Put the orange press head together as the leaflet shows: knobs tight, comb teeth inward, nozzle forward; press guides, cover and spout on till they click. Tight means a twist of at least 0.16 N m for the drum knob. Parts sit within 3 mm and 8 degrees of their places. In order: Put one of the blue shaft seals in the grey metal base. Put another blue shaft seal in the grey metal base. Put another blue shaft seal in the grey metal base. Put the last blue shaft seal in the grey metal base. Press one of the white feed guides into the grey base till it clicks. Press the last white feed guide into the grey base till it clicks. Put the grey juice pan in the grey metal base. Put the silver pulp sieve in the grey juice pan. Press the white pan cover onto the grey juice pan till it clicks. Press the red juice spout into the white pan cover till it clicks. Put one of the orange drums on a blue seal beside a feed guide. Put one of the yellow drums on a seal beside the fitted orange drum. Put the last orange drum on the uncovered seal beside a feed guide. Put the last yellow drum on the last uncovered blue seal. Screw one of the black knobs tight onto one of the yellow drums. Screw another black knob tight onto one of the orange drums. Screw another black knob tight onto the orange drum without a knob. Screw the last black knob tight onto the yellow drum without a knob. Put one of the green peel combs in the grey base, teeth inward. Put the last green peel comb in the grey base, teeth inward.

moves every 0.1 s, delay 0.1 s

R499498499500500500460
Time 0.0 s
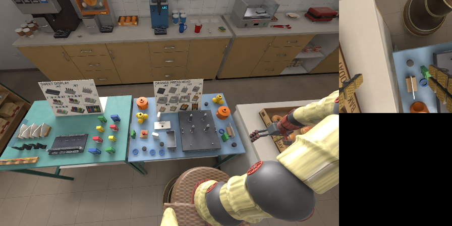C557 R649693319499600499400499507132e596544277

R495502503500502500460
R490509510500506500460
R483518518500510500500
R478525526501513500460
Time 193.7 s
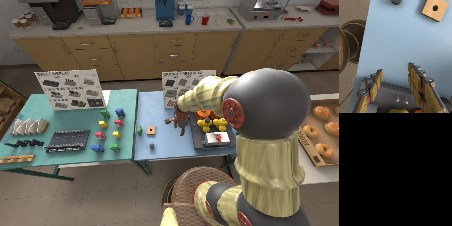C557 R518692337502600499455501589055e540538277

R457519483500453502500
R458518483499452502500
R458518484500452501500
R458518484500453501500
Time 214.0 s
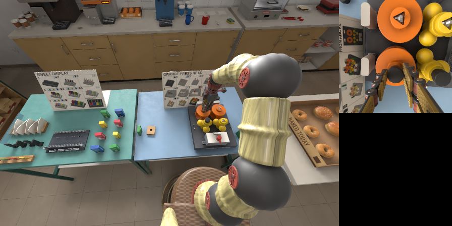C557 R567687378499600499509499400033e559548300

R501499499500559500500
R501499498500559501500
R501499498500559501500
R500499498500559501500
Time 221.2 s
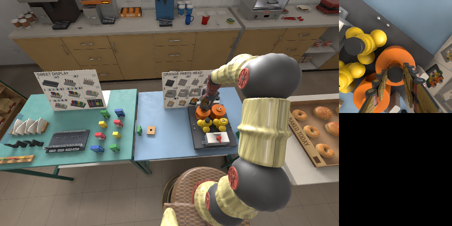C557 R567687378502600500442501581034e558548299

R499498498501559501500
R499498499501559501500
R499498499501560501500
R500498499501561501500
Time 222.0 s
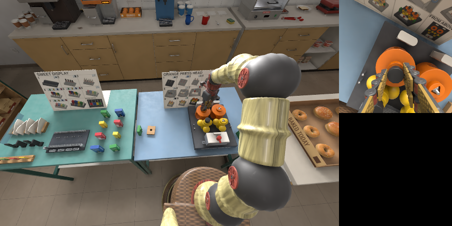C557 R567687379501600500589499545035e558548300

R501499498499516500500
hold
hold
R500499499500502501514
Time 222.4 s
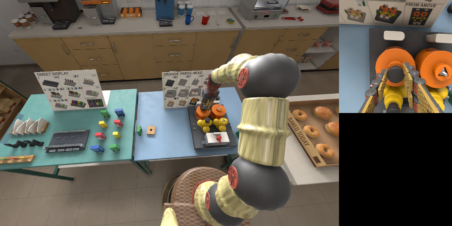C557 R567687378501600499599499515034e558548300

R500499499500502501511
hold
hold
hold
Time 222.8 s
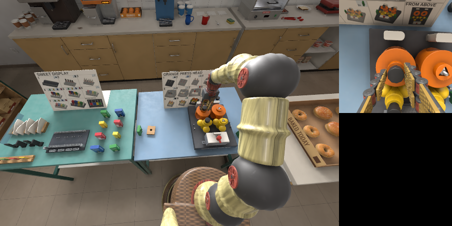C557 R567687378501600499599500514042e558548300

hold
hold
hold
R501486499500500500510
R502474500500498500500
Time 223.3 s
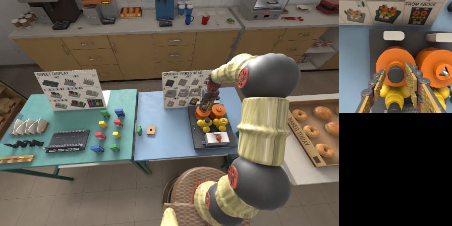C557 R567687378500600499599500513045e558548300

R510468509501489500500
R519472519501479500500
R526484528500472500500
R529496531499468500500
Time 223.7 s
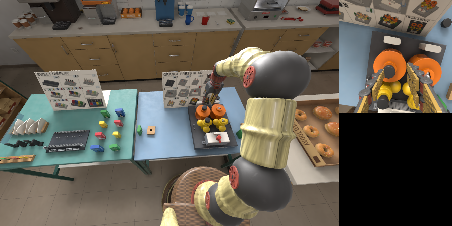C557 R572675385500600500594500534053e559545299

R530502531500467500500
R529501531501466500500
R529500530501466499500
R529500530501467499500
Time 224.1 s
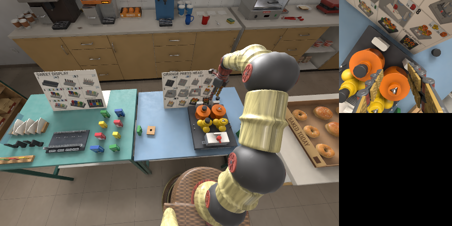C557 R584677397500600499567501574055e565552307

R529500531501467500500
R529501531501467500500
R529501531501467499500
R528503530501467499500
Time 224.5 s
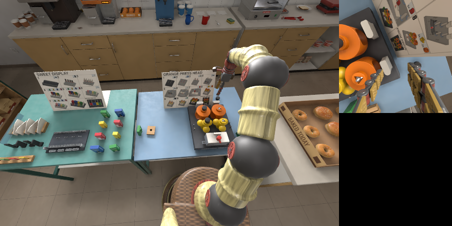C558 R597677411500600499524501597055e571561317

R525513528501469500500
R523525524501473500500
R517539518501480499500
R512547513501486499500
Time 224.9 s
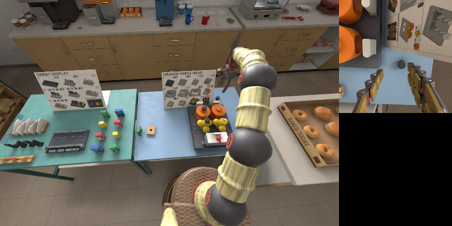C558 R607685423499600499481501598055e578575327

R508551509501489499500
R508549508501490499500
R506540506501492500500
R504528504501494500500
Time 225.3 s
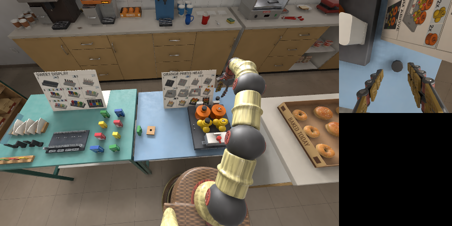C558 R611707427500600499465501594055e582591335

R502513502
hold
hold
hold
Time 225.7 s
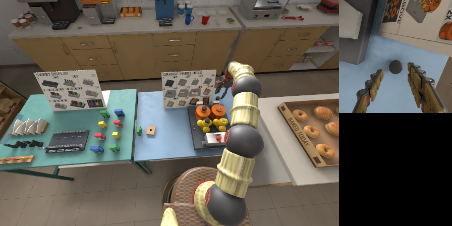C558 R612712428500600499462500592055e583597337

hold
R499499499
R498499499
R497499498
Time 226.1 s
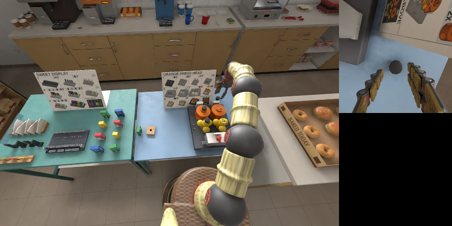C558 R612713428500600500462500592055e583597337

hold
hold
hold
R500508499501500500500
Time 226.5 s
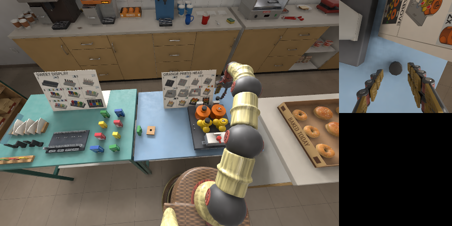C558 R612713428500600500462500592055e582597337

R500519499
R500523499
R500517500
R499508499
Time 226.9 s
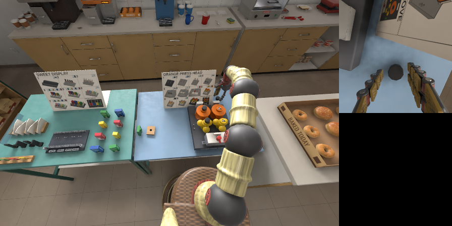C558 R612721428500600500462500592055e583601338

hold
hold
R499497499500500500470
hold
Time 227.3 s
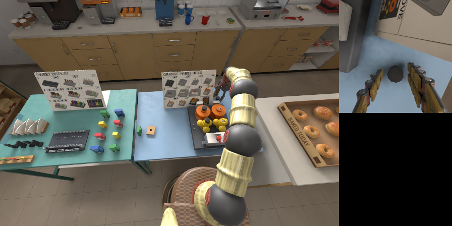C558 R612722428500600500462500592055e583602339

hold
hold
hold
hold
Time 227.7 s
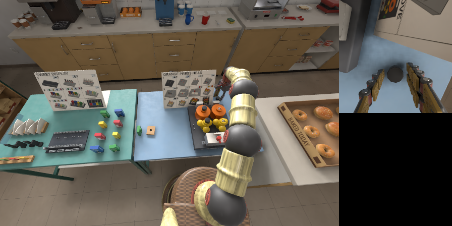C558 R612722428500600500462500592046e583603339

hold
hold
hold
hold
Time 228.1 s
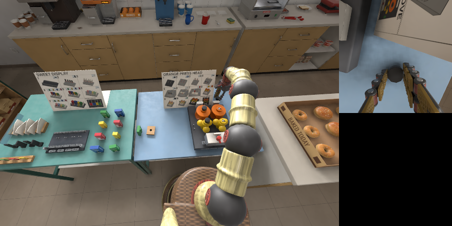C558 R612722428500600500462500592034e583603339

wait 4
R500497498
hold
hold
R499498499
hold
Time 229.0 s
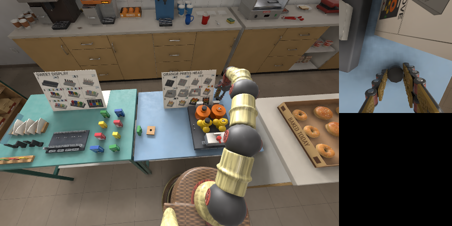C558 R612722428500600500462500592034e583602339

R499496499
R499486498501499500500
R499474497501496500500
R498459493500489499500
R496452488499480499500
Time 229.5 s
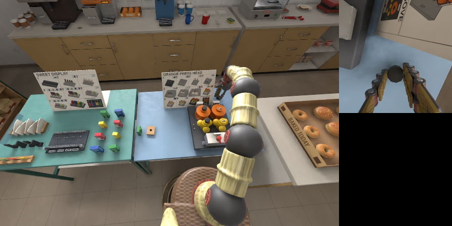C558 R612717428500600501459499591034e583598337

R494449485499470500500
R493455481499462500500
R493467479499456500500
R492478478499454500500
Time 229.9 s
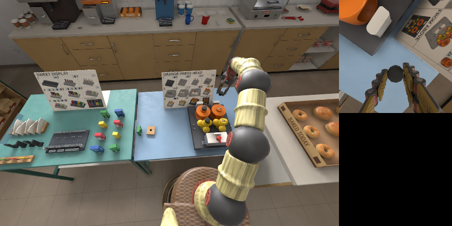C558 R610698422500600501426499568034e580582330

R492486478499454500500
R492488478499454500500
R493488477499454499500
R493488477500454499500
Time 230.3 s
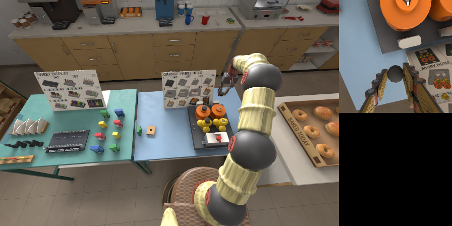C558 R607691414499600501400499506034e578572324

R492488478500454500500
R492488478499454500500
R493489478499454500500
R493489478499453500500
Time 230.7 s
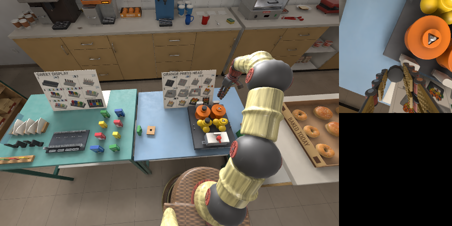C557 R604686405500600501419500442034e576564317

R493489478500453500500
R493489478500454499500
R493488478500454499500
R492489477499454500500
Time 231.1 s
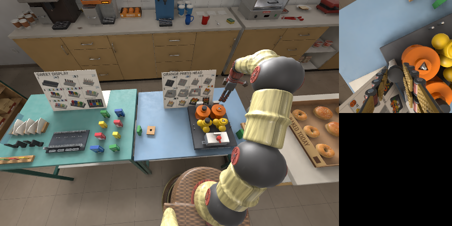C557 R601683396500600500474500403034e574557310

R492491478499454500500
R493494478499454500500
R493496478500454500500
R493498479500456500500
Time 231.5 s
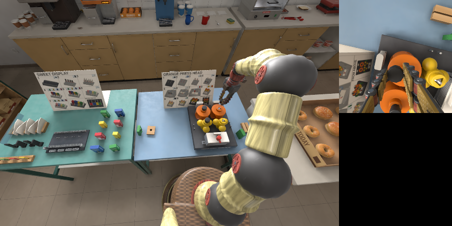C557 R598679387500600499541500409034e571551303

R495503483500466500500
R497507489500477500500
R498506494499488500500
hold
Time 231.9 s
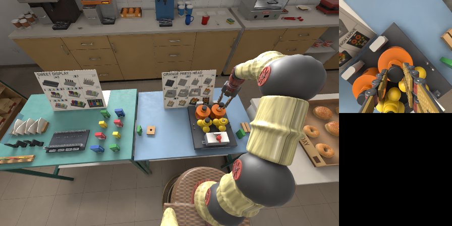C557 R596681380500600500581500441034e570549300

hold
hold
R500502499501500500500
R500506500
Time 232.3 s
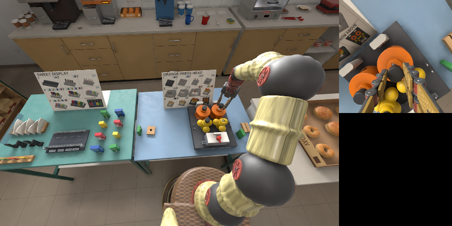C557 R596682380500600499583499444034e570549300

R500508500
R500506499
R499505498
R500505499
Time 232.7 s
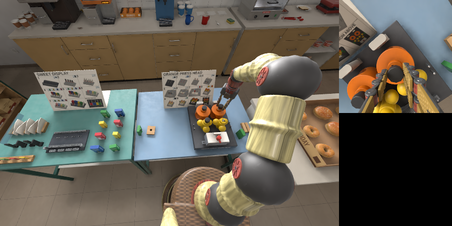C557 R596685380500600499583500444034e571550301

hold
hold
R500501499500523500500
R500501499500545500500
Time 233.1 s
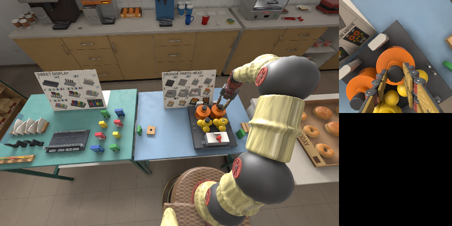C557 R596686380500600500583500444034e571551302

R500501499500555500500
R500501499500556501500
R501501499501556501500
R501501499501556500500
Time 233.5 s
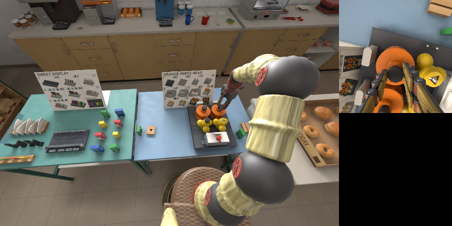C557 R596686380500600500525500403034e571551302

R500501499500557500500
R500501499501557500500
R500501499501556500500
R500501499501556501500
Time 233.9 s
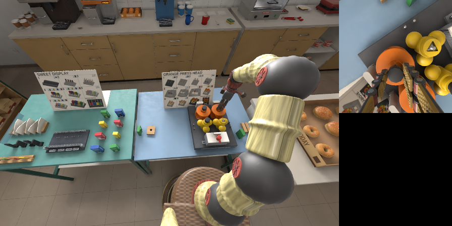C557 R596686380500600500446500416034e571551302

R500501499501556501500
R500501499500557500500
R500501499500557500500
R500501499500556501500
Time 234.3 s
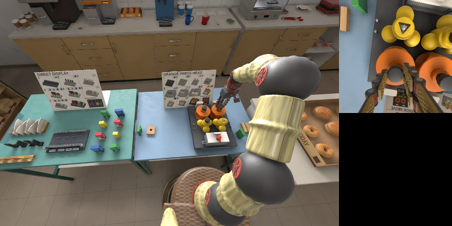C557 R596686381500600500402500483034e571551302

R500501499501556501500
R500501499501556501500
R500501499501556501500
R500501499501556501500
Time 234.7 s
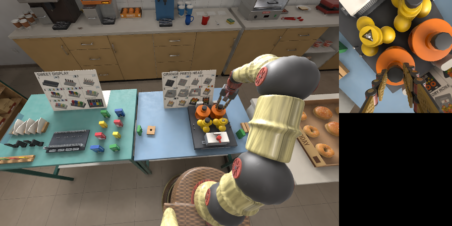C557 R596686380501600500420501560034e571551302

R500501499501557501500
R500500499501557501500
R500500499501556501500
R500500499501556501500
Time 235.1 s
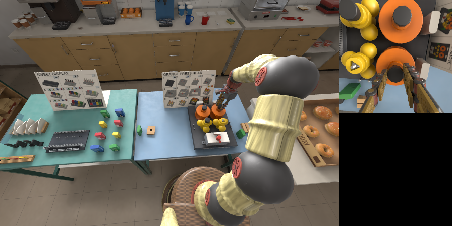C557 R596686380501600499490501599034e571551302

R500500499501556500500
R500500499501557500500
R500500499501557500500
R500500499501556500500
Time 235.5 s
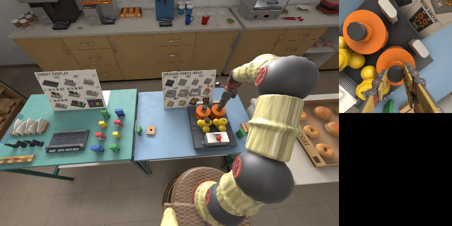C557 R596686380500600499566501575034e571551302

R500500499501556500500
R500500499501553500514
R500500499501534500511
hold
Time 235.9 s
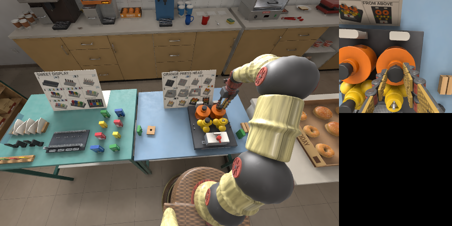C557 R596686380500600499600500505034e571551302

R500500499500502500500
hold
hold
R500498499500496500500
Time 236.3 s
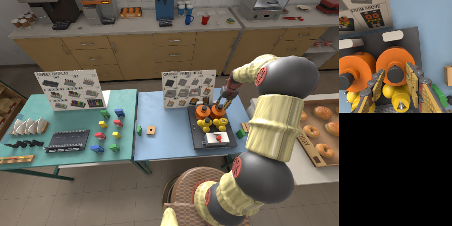C557 R596687380500600499600500494046e571551302

R500498499500476500500
R500498499501454500500
R500498499501443499500
R500498498500442499500
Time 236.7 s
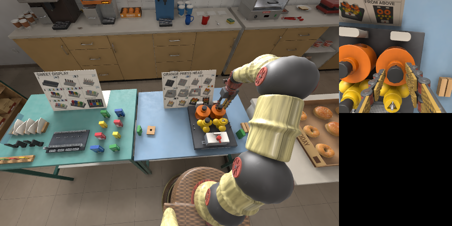C557 R596687380500600500596500528045e571551302

R500498499500441499500
R500499499500441500500
R500499499500441500500
R500499499500441500500
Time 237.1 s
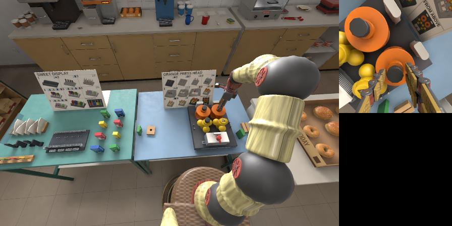C557 R596687380500600500541500591045e571551302

R500498499500441499500
R500498498500442499500
R499498499500442499500
R500498499500441500500
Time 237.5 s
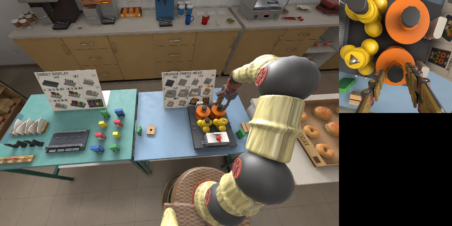C557 R596687380501600500457500590045e571551301

R500498499500441500500
R500499499500441499500
R500499499500441499500
R499498499500441499500
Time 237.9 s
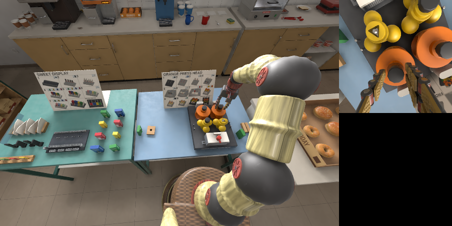C557 R596687380500600501403500525045e571551301

R500498499500441500500
R500498499500441500500
R500499499500442499500
R500499499500442499500
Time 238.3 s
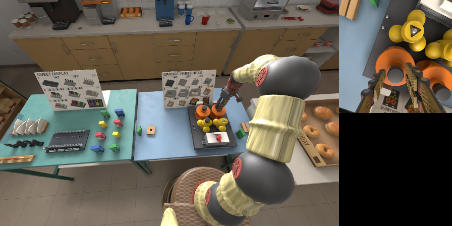C557 R596687380499600500419500442045e571551302

R499499499500441500500
R500498499500445500480
R500498499500464500500
R500498499500485500500
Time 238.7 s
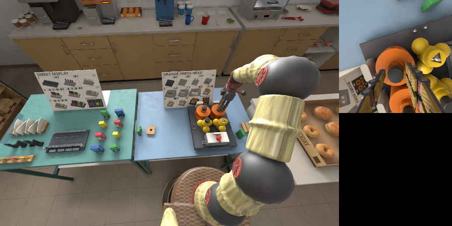C557 R596687380499600500490500401045e571551302

hold
hold
hold
hold
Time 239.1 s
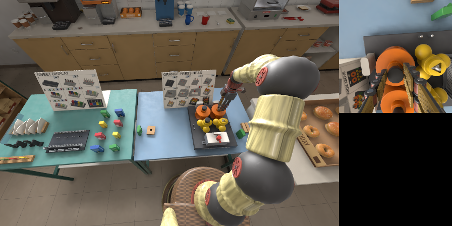C557 R596687380499600499503499400035e571551302

hold
hold
R500499499501524500500
R500499499501548500500
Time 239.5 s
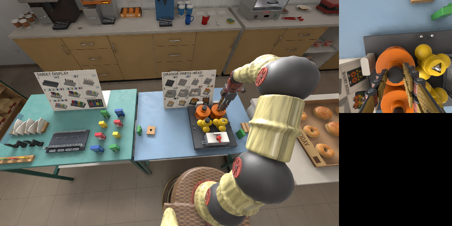C557 R596687380499600500503500400034e571551302

R500498499500558500500
R500498499500559500500
R500498499500559500500
R500498499500559500500
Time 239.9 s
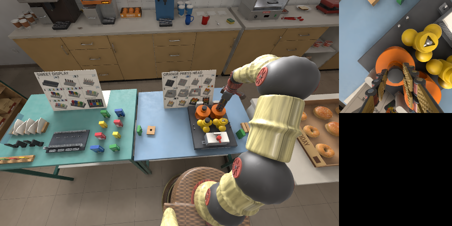C557 R596687380500600500432500427034e571551302

R500498499501560500500
R500498499501560500500
R500498499500559501500
R500498500500559501500
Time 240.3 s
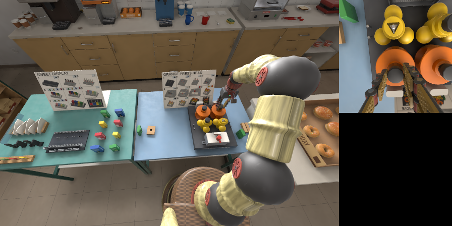C557 R596687380500600500400500506034e571551302

R500498499501559500500
R501498499501559500500
R501498499501559501500
R501498499501559501500
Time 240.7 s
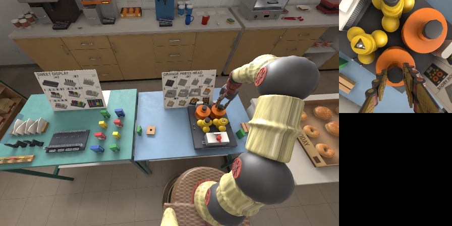C557 R596687380501600500440501580034e571551302

R501498499501559501500
R501498499501559500500
R501498499501560500500
R501498499501560500500
